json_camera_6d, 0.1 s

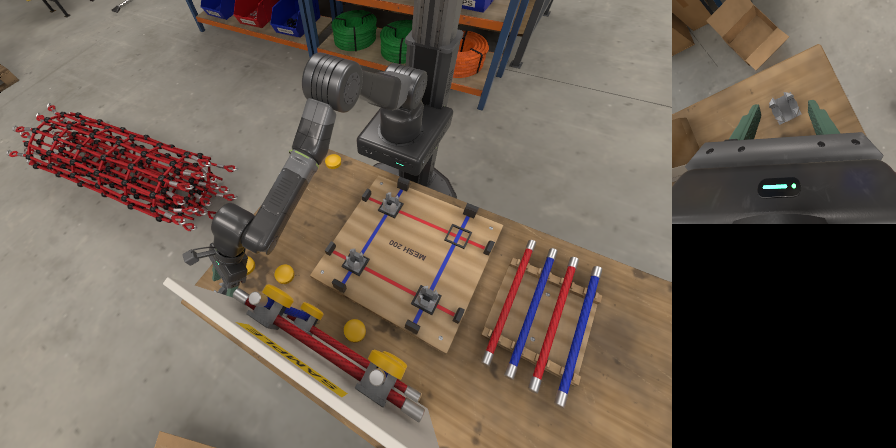R -291 164 838, -31 73 61, -60 -65 47, 68. Base. Camera 817, -12 -51 -85
{"arm": {"position": [-0.291, 0.164, 0.838], "rotation": [-0.737, 0.215, -0.640, -0.598, -0.649, 0.471], "gripper": 0.068}, "base": [0.000, 0.000, 0.000]}

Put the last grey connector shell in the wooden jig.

{"arm": {"position": [-0.292, 0.176, 0.853], "rotation": [-0.737, 0.215, -0.641, -0.598, -0.648, 0.471], "gripper": 0.068}, "base": [0.000, 0.000, 0.000]}
